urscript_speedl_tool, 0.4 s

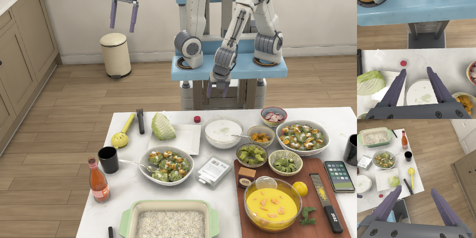R -262 570 1335, -24 90 -36, -91 -7 42, 80. L 112 867 1260, -9 93 36, 100 7 5, 56. Camera 1035, -4 62 79, 100 6 0

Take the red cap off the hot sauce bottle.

speedl(in_tool([0.000, 0.000, 0.000, 0.00, 0.00, 0.00]), a=5) # right
rq_move(0) # right
speedl(in_tool([0.004, -0.056, 0.052, -0.20, -0.34, 0.58]), a=5) # left
rq_move(76) # left
